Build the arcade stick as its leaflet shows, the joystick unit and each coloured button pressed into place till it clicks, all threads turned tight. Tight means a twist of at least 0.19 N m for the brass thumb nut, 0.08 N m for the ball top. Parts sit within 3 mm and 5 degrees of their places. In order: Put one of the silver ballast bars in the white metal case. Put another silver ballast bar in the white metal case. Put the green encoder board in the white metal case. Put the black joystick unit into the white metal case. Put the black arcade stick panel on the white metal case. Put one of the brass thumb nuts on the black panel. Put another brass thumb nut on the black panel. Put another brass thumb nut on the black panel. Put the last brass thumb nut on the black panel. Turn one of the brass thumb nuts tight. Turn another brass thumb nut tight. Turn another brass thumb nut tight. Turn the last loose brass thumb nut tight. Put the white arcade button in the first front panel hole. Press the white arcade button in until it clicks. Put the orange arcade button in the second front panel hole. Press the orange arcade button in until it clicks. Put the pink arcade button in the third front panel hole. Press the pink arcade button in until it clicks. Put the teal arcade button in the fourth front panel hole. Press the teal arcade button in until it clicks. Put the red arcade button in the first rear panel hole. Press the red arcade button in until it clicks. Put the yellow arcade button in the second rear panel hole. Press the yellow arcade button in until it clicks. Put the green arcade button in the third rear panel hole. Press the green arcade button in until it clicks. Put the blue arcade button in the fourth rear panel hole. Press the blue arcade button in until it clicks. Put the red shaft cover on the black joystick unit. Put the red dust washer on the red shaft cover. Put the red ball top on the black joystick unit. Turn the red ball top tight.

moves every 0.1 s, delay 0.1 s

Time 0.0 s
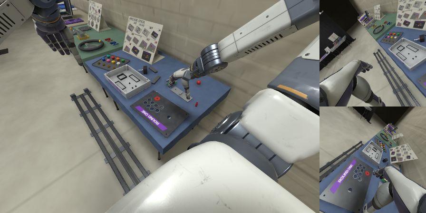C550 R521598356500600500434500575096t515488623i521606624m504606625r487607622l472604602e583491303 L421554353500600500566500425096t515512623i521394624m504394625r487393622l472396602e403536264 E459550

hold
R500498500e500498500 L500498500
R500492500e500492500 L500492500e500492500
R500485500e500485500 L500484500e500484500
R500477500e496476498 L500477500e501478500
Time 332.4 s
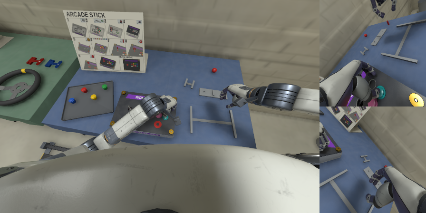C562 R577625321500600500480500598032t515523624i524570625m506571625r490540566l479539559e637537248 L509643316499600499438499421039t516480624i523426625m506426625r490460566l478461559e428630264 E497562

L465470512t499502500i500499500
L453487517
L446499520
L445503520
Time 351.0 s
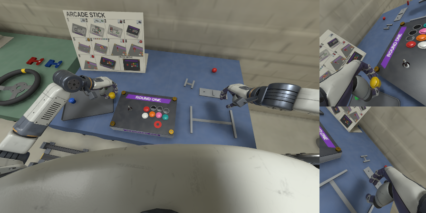C562 R577624321500600500480500598032t515523624i524570625m506571625r490540566l479539559e637537248 L433637339500600500438500422027t515475624i524434625m507433625r490458556l478458551e376603251 E497562

L558496486e528524516
L558495486
L557495486
L556496485
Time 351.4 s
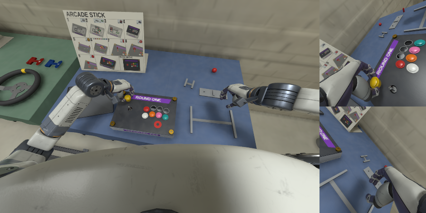C562 R577624321500600500480500598032t515523624i524570625m506571625r490540566l479539559e637537248 L457635333500600500438500421027t515475624i524434625m507433625r490458556l478458551e386612257 E497562

L557496485
L557498485
L555502486
L544510489
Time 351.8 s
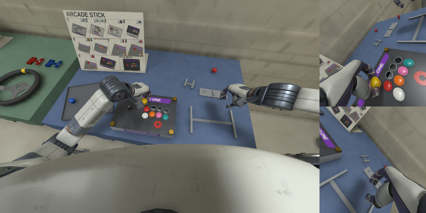C562 R577624321500600500480500598032t515523624i524570625m506571625r490540566l479539559e637537248 L482634327500600500438500422027t515475624i524434625m507433625r490458556l478458551e405622266 E497562

L525518494
L508518498
L501511499
hold
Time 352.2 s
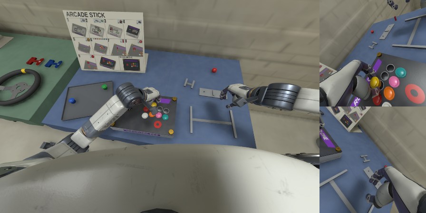C562 R577624321500600500480500598032t515523624i524570625m506571625r490540566l479539559e637537248 L489640325500600500438500422027t515475624i524434625m507433625r490458556l478458551e410624265 E497562

hold
Lt502486497r500499499
hold
hold
